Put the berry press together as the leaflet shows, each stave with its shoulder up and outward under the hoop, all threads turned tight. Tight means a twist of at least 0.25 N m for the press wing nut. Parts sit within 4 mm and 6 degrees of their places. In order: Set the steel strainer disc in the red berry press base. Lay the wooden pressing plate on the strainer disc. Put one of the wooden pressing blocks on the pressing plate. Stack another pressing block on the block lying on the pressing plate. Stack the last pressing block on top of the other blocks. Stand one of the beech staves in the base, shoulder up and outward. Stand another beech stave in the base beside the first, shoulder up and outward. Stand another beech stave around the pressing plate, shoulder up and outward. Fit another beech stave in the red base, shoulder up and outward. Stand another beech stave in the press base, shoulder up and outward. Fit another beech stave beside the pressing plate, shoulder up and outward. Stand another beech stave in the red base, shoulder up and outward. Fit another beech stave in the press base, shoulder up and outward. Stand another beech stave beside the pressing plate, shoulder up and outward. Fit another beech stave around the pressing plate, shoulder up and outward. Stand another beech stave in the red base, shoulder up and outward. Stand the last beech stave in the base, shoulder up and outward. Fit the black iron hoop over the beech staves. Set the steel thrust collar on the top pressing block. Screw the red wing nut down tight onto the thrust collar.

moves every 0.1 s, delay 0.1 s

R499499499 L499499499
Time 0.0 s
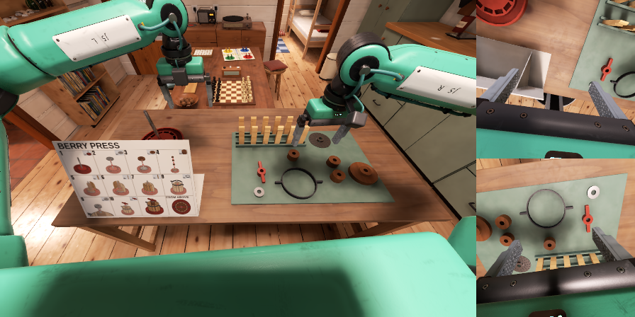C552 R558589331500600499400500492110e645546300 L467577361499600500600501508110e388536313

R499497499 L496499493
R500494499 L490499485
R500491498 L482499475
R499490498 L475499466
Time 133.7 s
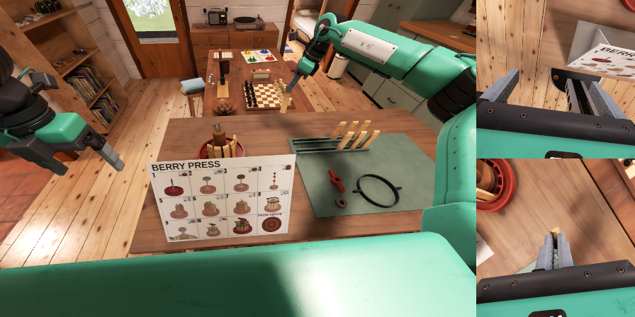C552 R547590410469594513540500592007e616546326 L423577300500600500600500509110e345547256

R435502495501513500500
R435503491500513500500e463492516
R436505487500513501500e463491514
R437507482500513501500
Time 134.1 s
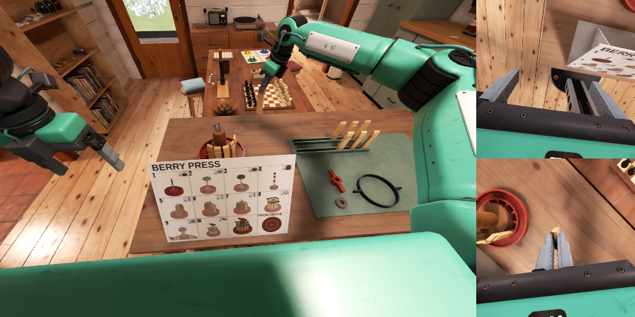C552 R519592408473594519557500582007e601542333 L423577300500600500600500509110e345547256

R439509478500513500500
R441509475500512500500
R444510471501512500500
R446513466500512500500
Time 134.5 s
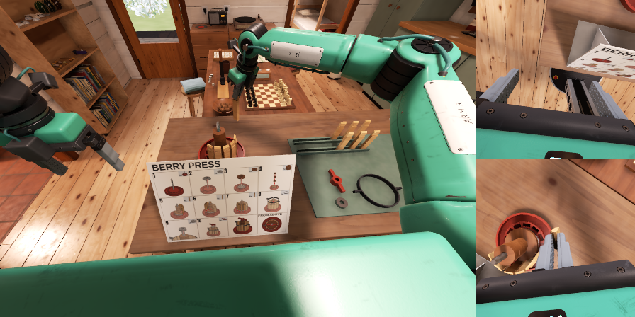C552 R493596398477594524571500570007e585539337 L423577300500600500600500509110e345547256

R448514462500512501500
R451515459500512501500
R455517456500512500500
R460518454500511500500e462495500
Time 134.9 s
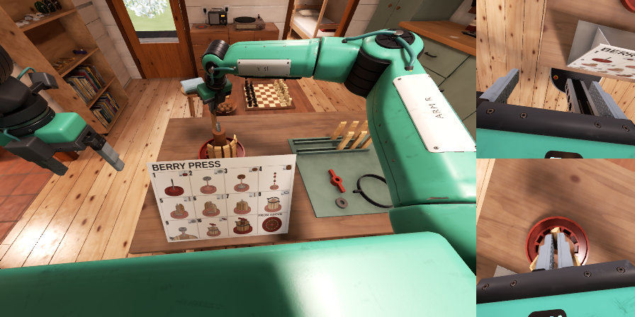C552 R474602384481594528581499558007e573538339 L423577300500600500600500509110e345547256

R469519455500508500500
R480520458500505500500
R499520470500503501500
R514517484500502501500
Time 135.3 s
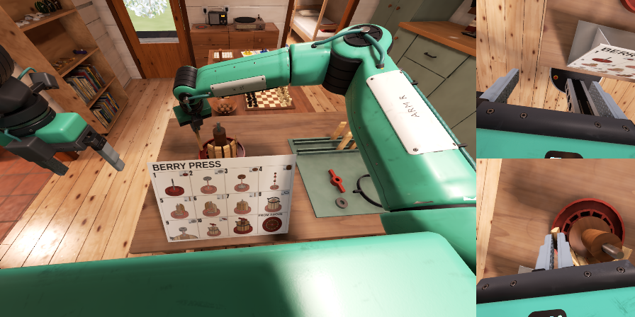C552 R461612364485594530588499547007e561538339 L424577300500600500600500509110e346547257

R519512495
R515509500
R508505501
hold
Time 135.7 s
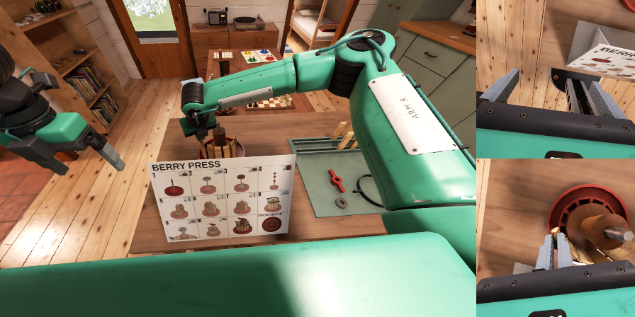C552 R466617362485594530589500546007e565539339 L423577300500600500600500509110e345547257

hold
hold
hold
hold
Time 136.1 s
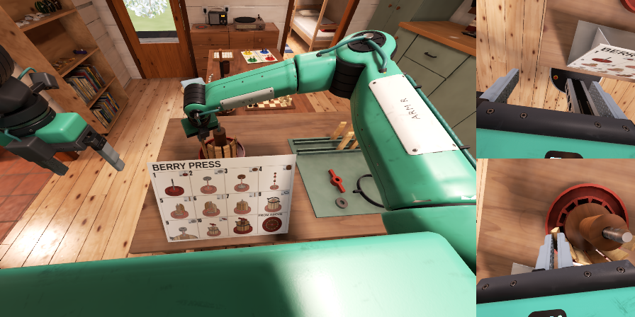C552 R467617363485594530589500546007e565539339 L423577300500600500600500509110e345547257

R502499499
R503499499
hold
hold
hold
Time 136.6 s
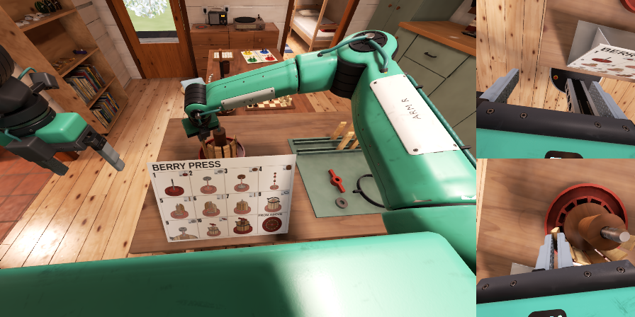C552 R467617363485594530589500546007e566539339 L423577300500600500600500509110e345547257

R504500501
R507501503
R506503502
R503505500
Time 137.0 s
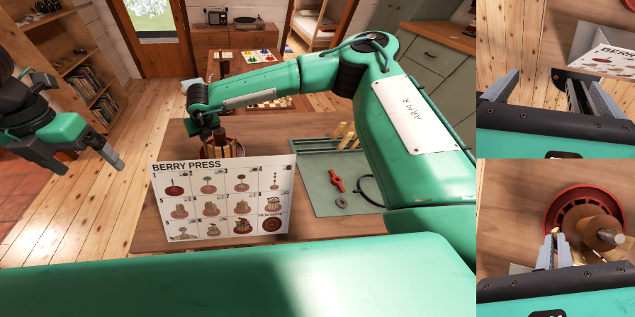C552 R469618364485594530589500546007e567540339 L423577300500600500600500509110e345547257

R501506499
R501507499
R501508500
R501509499
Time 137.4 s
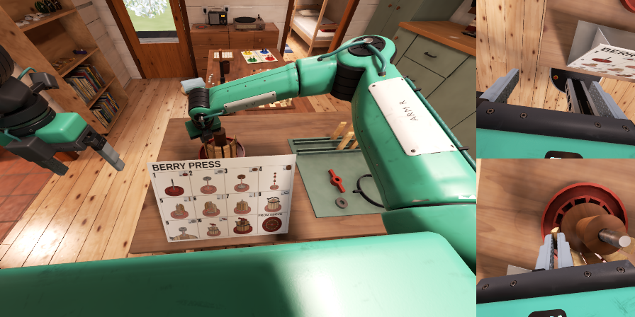C552 R469622364485594530589500546007e567542340 L423577300500600500600500509110e345547257

R501508499
R501507499
R501504499
R501502499
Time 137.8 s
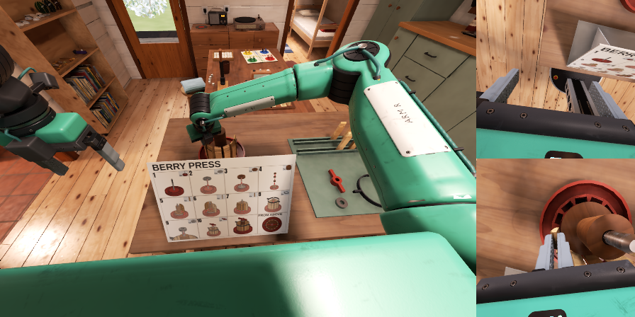C552 R469625364485594530589500546007e566544340 L423577300500600500600500509110e345547257

hold
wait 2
R501501499500500500515
hold
hold
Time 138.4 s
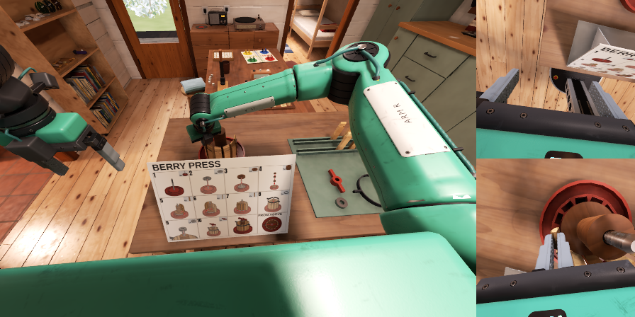C552 R469625364485594530589499546022e566544340 L423577300500600500600500509110e345547257

hold
R501493499
R501483499
R503471496
